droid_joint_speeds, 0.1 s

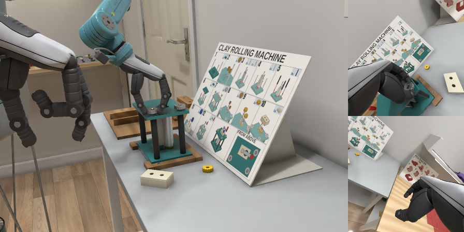R joints 37 67 -29 124 60 -73 30, 448 -302 263, 0 0 -100, 97 26 0, 24, tips 15 19 125, 15 74 125, 6 43 74. L joints 91 39 -116 123 37 -85 119, 431 180 149, 0 0 -100, -93 -38 0, 19, tips 17 -29 124, 24 -63 125, 5 -63 125. Torso joints 382. Base. Camera 668 -664 393, -20 93 -29, 98 19 -8

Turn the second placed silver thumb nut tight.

[0.00, 0.00, 0.00, 0.02, -0.01, -0.01, 0.02, 0.74, 0.000, 0.000, 0.000, 0.000, 0.000, 0.000, 0.000, 0.000, 0.000, 0.11, 0.34, -0.15, 0.10, -0.26, 0.73, -0.81, 0.96, 0.000, -0.022, -0.010, 0.004, 0.012, -0.011, 0.000, 0.000, 0.000, 0.000, 0.000, 0.000, 0.00]
